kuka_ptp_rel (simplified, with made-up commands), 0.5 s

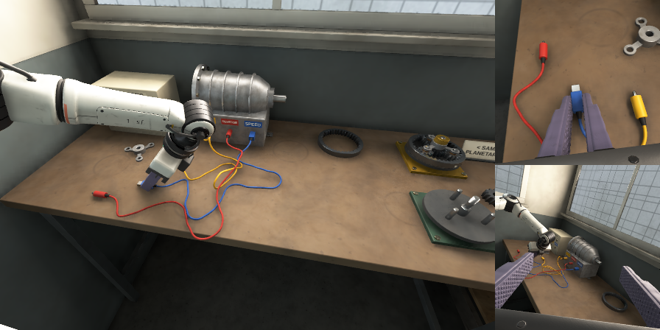R joints 0 50 62 117 -46 90 -34, 316 -335 1205, 50 86 -7, 86 -49 14, 128. L joints 100 42 -118 96 -103 103 151, 459 393 868, -9 62 -78, 99 15 0, 16. Torso joints 320. Base. Head 18 42. Camera 150 25 1295, 71 22 -67, 30 -95 0

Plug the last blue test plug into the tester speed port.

L: PTP_REL {A1 6.55, A2 6.06, A3 -0.13, A4 8.96, A5 -5.04, A6 -0.48, A7 -11.67}
L: GRIP(0.1)
